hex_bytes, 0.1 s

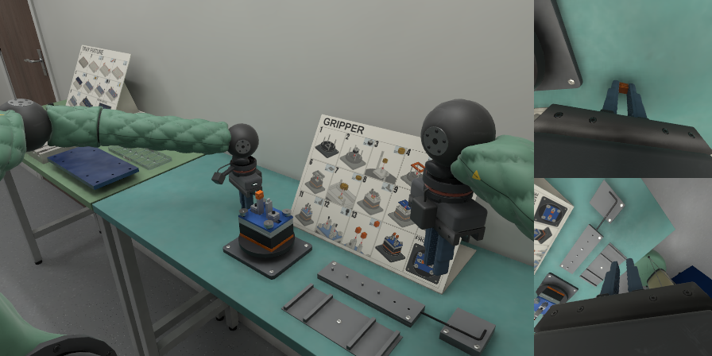R 235 423 516, 0 100 0, 25 0 -97, 14. L -86 621 1008, 0 100 -1, -49 0 87, 15. Camera 1487, -2 46 89, 100 5 0

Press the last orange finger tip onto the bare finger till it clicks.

800800800800800800DFD7FC8007D1800800800FFD
